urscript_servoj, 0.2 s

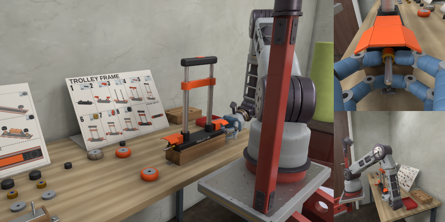R joints 51 56 113 38 83 -83, 608 -133 39, 0 96 -27, 100 0 0, 12, tips 18 -15 130, 18 14 131, -18 6 130, -18 -6 130. Torso joints 343. Base. Camera 14 660 426, 72 -63 -28, -66 -75 0
servoj([0.8887, 0.9729, 1.9792, 0.6549, 1.4460, -1.4533])
rq_move(230)
set_thumb([0.018, -0.015, 0.130])
set_index([0.018, 0.014, 0.131])
set_middle([-0.018, 0.006, 0.130])
set_ring([-0.018, -0.006, 0.130])
set_torso([0.343])
set_base([0.000, 0.000, 0.0000])

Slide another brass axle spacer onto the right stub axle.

rq_move(255)
set_thumb([0.018, -0.014, 0.129])
set_index([0.018, 0.011, 0.130])
set_middle([-0.018, 0.004, 0.129])
set_ring([-0.018, -0.004, 0.129])
